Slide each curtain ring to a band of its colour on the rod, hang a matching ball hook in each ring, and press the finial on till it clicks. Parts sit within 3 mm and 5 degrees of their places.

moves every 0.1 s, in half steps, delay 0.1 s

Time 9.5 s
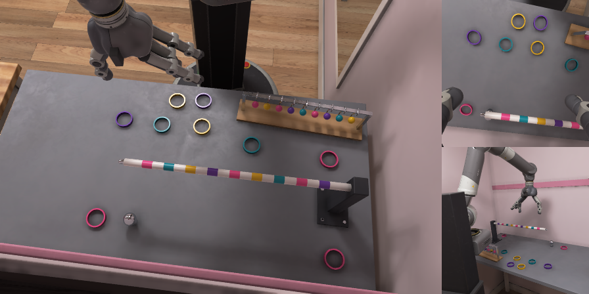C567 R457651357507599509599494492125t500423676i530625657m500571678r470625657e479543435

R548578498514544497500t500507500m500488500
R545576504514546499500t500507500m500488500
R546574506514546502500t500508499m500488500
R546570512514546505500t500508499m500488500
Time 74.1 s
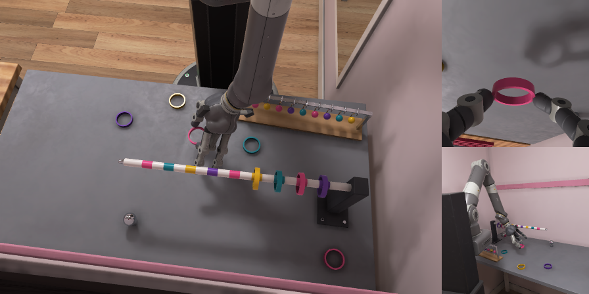C567 R481713354452588496520506402050t500460676i530610668m500533678r470608669e518562398

R498388526518506484500i500497502r500497502
R495386520518506481500i500497502
R489386515516506479500
R482388502512504478500
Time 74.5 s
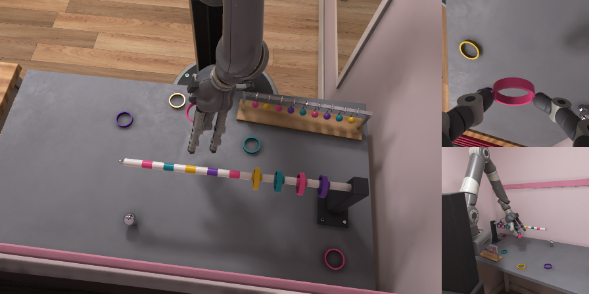C567 R480688359464593508518515403050t500460676i530607670m500533678r470605671e504548417

R470394486507504477500
R455406467500506473500
R435428446493508469500
R423456433487510467500
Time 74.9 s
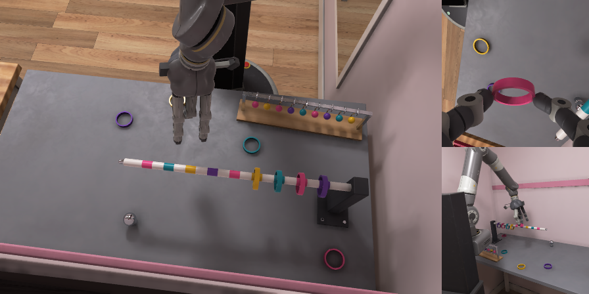C567 R473669355481598509517512402050t500460676i530606671m500533678r470605671e498543427

R417488427484514464500
R419504432484516461500
R425508445484518458500
R432504462482518457500
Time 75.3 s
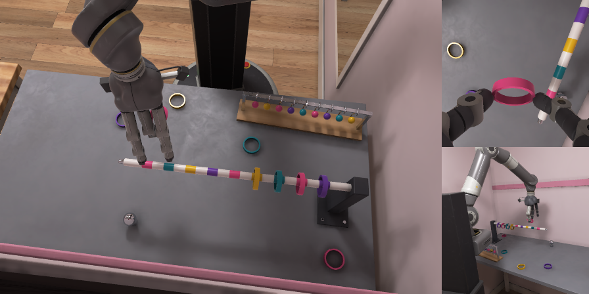C567 R457666340509600499509498400050t500460676i530606671m500533678r470605671e485548421

R437500475482518457500
R440498483480516457500
R438498484473510459500
R437498486466506463500
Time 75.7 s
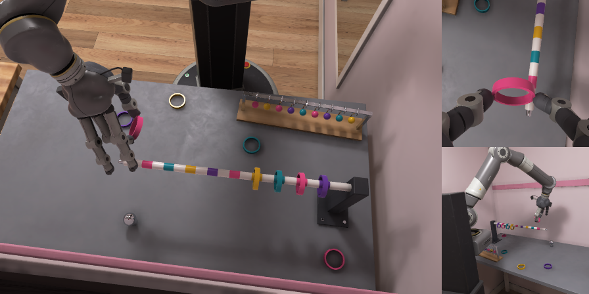C567 R442666333542588480493481402050t500460676i530606671m500533678r470605671e463557418

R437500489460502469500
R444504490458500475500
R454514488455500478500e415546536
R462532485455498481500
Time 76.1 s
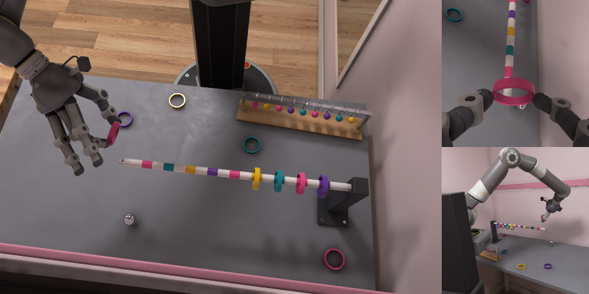C567 R430666330558568455487454412050t500460676i530606671m500533678r470605671e445566424

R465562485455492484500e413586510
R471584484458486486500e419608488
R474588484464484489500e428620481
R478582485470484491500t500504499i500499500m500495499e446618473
